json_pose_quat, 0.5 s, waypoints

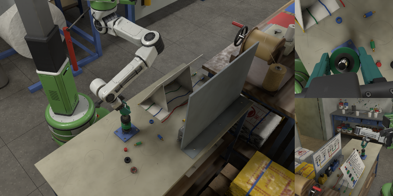R 516 -369 209, 44 28 -85, 55 -84 0, 55. Base. Camera 794 -1254 1231, -12 69 -72, 98 18 0
{"arm": {"position": [0.516, -0.369, 0.209], "rotation": [0.075, -0.922, -0.277, -0.259], "gripper": 0.055}, "base": [0.000, 0.000, 0.000]}

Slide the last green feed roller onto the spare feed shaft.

{"arm": {"position": [0.516, -0.368, 0.186], "gripper": 0.071}}
